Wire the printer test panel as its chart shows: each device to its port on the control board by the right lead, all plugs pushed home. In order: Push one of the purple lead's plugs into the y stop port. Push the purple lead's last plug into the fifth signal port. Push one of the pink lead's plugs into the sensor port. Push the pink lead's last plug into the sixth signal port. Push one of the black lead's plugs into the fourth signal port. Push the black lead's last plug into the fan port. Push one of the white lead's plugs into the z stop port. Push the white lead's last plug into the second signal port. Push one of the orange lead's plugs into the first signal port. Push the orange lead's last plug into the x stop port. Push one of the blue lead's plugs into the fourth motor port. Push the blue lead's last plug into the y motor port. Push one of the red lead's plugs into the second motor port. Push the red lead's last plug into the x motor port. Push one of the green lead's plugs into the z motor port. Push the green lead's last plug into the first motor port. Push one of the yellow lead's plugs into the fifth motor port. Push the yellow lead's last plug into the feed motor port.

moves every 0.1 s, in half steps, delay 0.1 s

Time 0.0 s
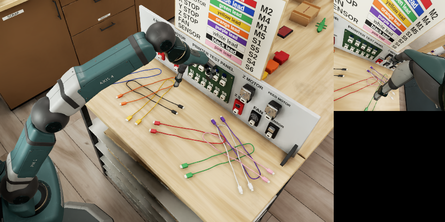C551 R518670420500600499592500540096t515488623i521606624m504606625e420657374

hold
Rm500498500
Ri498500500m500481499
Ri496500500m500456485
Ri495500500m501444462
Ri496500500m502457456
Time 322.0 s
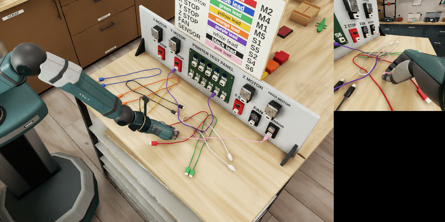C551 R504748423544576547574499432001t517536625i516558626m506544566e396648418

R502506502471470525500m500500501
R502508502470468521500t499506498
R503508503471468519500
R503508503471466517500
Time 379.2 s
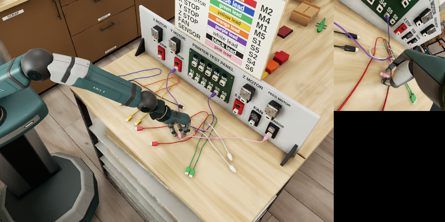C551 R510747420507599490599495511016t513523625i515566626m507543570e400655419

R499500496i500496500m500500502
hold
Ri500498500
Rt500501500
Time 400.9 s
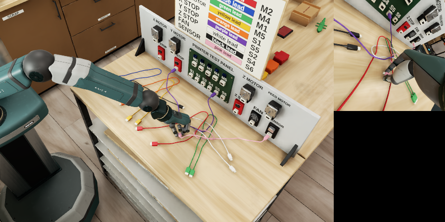C551 R509748420503599490599499512002t512535625i516558626m506544568e401656419

R500498498t500497500i499503500
Rt500495500i499505500
Rt502491499i499509499m500500502
R500500492500502498500t503494499i500507499
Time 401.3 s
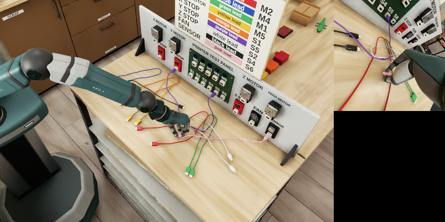C551 R509747420506599490599495511004t512533625i516560626m506544568e400654419

R501500485t503497499i500504499m500500502
R501500487500502500500i500501500m500500502
Rt501501500m500500502
Rm500500502
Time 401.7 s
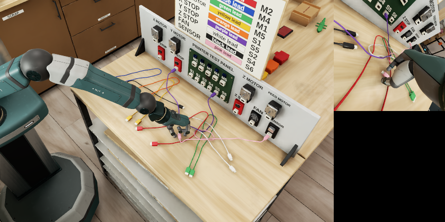C551 R510747418507599490599494510014t514527624i515567625m507544570e400655419

Rm500500502
hold
Rm500500502
hold
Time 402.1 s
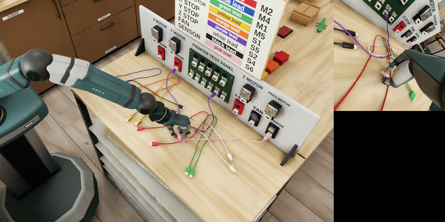C551 R510747418506599490599495510013t515527624i515567625m507544572e400655419

hold
hold
hold
hold
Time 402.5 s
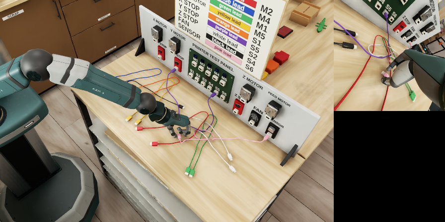C551 R510747418506599490599495510013t515527624i515567625m507544574e400655419

R500498498500500502500
R497496497501500504500
R498498492
R500498490500502500500
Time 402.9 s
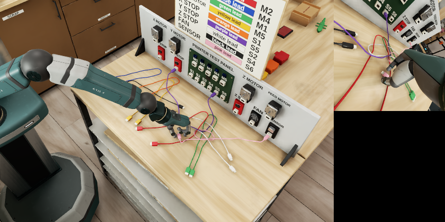C551 R510747418506599490599495510013t515527624i515567625m507544574e400655418

R500500492
R499500496500500500500
hold
hold
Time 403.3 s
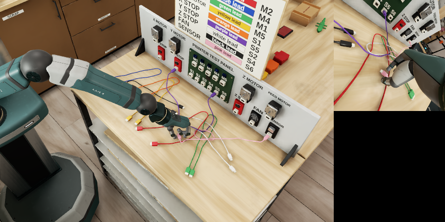C551 R510747416505599490599496509013t515527624i515567625m507544574e400655418

R498500498500500498500t500504500i500496500
Rt500503499i500496499m500500499
R495502497502502498500t500504500i500496500m499500500
R495502497t500503500i500496500
R496500499m500500501
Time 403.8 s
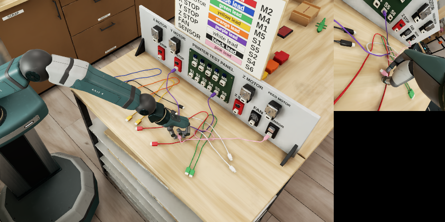C551 R509747416506599490599495509008t515530624i515563625m506544573e400654418

Rt500503500i500495500
R498500500t500503500i501495500
Rt500503500i501495500
Rt500501500i500498499
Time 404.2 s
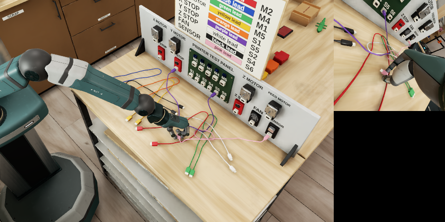C551 R509747416506599490599494508004t515533624i516560626m506544574e400654418

Rt500504499i500495498m500500498
Rm500500497
Rt501506499i501494499
Ri501495499m500500497
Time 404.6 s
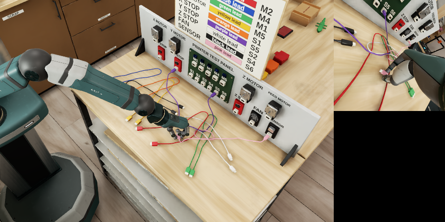C551 R508747416506599490599495508003t515534624i516558625m507544573e400654418

Rm500500497
R500502500m500500497
R502504500498498509500
R504506499499498516500t500505498m500500497
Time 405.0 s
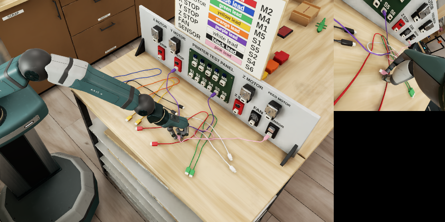C551 R508747416506599490599495508002t516534625i516558626m507544569e400654418

R500506502506508511500
R495506505517522502500
R492504508524532497500
R490504510526536496500
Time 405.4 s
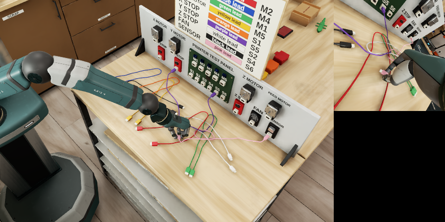C551 R508748416499600495600501502002t515535624i516558626m507544567e401656418

R490506510527536494500
R488506513527536494500
R488504513529536492500
R488506511529536492500
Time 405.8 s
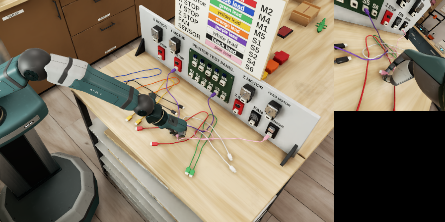C551 R507748419504599514597499477002t515535624i516558626m507544567e399653418

R491506506530536489500
R496508501530536487500
R500508498529534483500t502503499
R502510498529532481500
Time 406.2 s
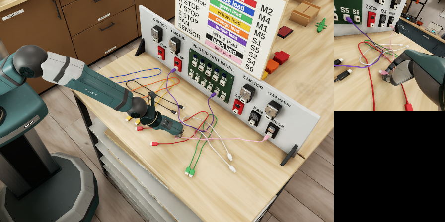C551 R506748421518593532588499453001t515535624i516558626m507544567e397650418

R502510498530530479500
R502512498530528477500
R505512495529526473500
R507512494531524471500
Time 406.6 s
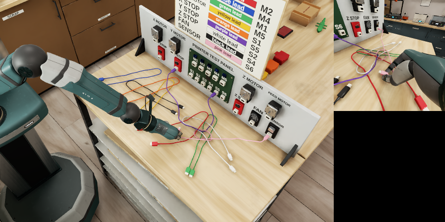C551 R507748421536582544577500436002t516534624i516558626m507544566e397650417

R507514492530522469500
R507514492530520467500
R508514492528516467500
R510512492524512468500
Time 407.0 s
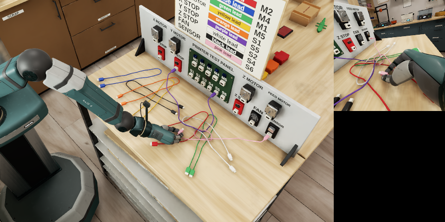C551 R509749420562558552564500423002t517533624i516556625m507544566e400654417

R507512494518508478500
R505510495511506485500
hold
hold
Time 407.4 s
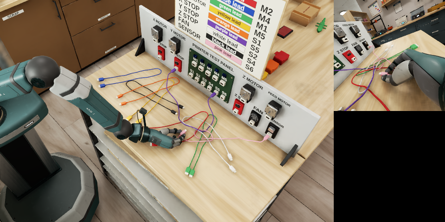C551 R511749419574540554559500419002t517533624i517556625m507544566e403660416

hold
Rt499509498i501493498
R502502500t499512497i501491497m500500499
R502486500m500501498
R502466502t499513496i501490496m500501498
R510440510502498500500m500501498
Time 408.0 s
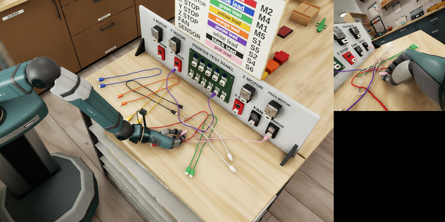C551 R511749419575539554559500419002t517534624i516556625m507544565e403660416

R521424522500496500500
R548430541500494500500
R568444559500490500500
R578456567500490500500
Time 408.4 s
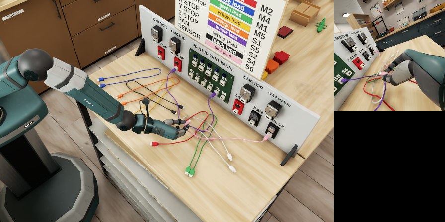C551 R516735423573539556561500420002t516534624i516556625m507545563e399653418

R571460562500490500500
R553470548
R535478531500496500500
R518490515
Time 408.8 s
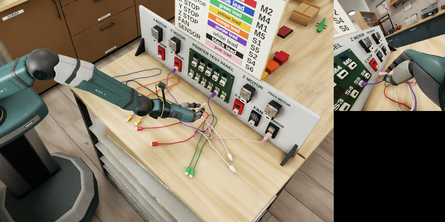C551 R529727435570539560565500424002t516534624i516556625m507545563e402658423

hold
hold
R517506504498498500500
R539512510497498503500
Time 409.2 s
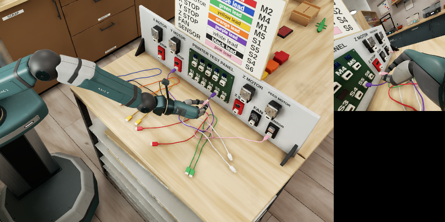C551 R533726438569539561566501425002t516534624i516556625m507545563e403660424

R554524523497496505500
R556528531497496503500
R544522531498496500500
R532512526500496500500
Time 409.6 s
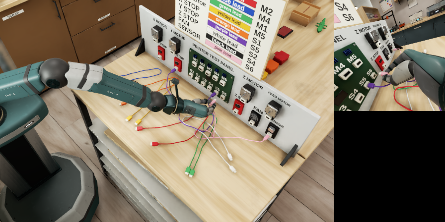C551 R542730443566542562569500427002t516534624i516556625m507545563e408672426

R523504520
R518502515
R512500508
R505500503500500498500
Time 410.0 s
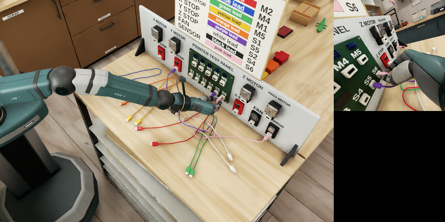C551 R548732448565542564570500429002t516534624i516556625m507545563e410681428

hold
hold
hold
hold
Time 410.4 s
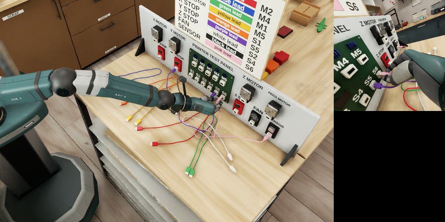C551 R548732448565542564570500429002t514534624i516556625m507545563e411682428

R500500500
R500504498
R499506496
R497506497
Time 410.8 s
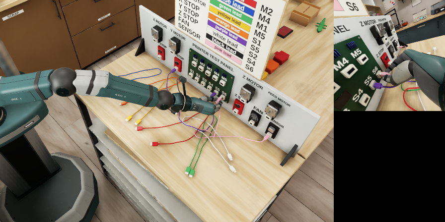C551 R548732448565542564570500429002t515534624i516556625m507545563e411682427

hold
R500500498t503512497m500500499
hold
hold
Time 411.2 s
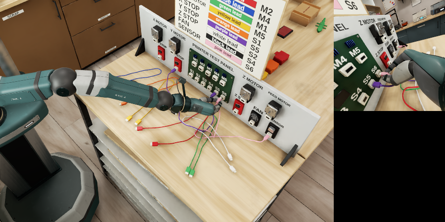C551 R548733448565542563570500429002t515534624i516556625m507545563e411682427

hold
R497498497
R495498495
R495498495
